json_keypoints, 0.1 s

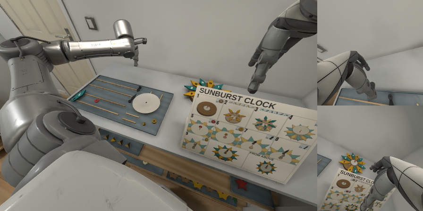R 449 1 1242, 0 0 -100, 100 0 0, 104, tips 9 -10 133, 25 112 135, 7 113 135, -11 113 131. L 602 551 1030, 5 -3 -100, -76 -65 -2, 24, tips 15 -22 122, 17 -79 124, 7 -47 80, -11 -43 71. Base. Head 35 48. Camera 119 48 1398, 54 38 -75, 57 -82 0
{"right": {"points": [449.6, 1.5, 1361.6, 387.4, 1.3, 1241.8, 511.1, 1.4, 1241.5], "thumb": [8.8, -10.0, 133.1], "index": [24.9, 112.3, 134.9], "middle": [6.5, 112.7, 135.3], "ring": [-11.4, 113.1, 131.3]}, "left": {"points": [596.4, 554.5, 1149.6, 585.4, 536.1, 1029.5, 619.2, 565.0, 1030.2], "thumb": [15.1, -22.5, 121.8], "index": [17.3, -79.2, 123.7], "middle": [7.0, -47.1, 80.0], "ring": [-10.6, -43.3, 71.3]}, "base": [0.0, 0.0, 0.000], "head": [0.611, 0.841]}

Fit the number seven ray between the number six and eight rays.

{"right": {"points": [449.5, 1.7, 1361.5, 387.4, 1.5, 1241.7, 511.1, 1.5, 1241.4], "thumb": [8.8, -9.9, 133.1], "index": [24.9, 112.2, 134.9], "ring": [-11.4, 113.0, 131.4]}, "left": {"points": [554.3, 599.4, 1142.4, 544.3, 579.6, 1022.3, 573.2, 613.8, 1022.6], "thumb": [15.4, -22.5, 121.8], "index": [17.3, -79.3, 123.7], "middle": [7.1, -47.2, 79.3], "ring": [-10.5, -43.3, 71.4]}, "head": [0.613, 0.841]}
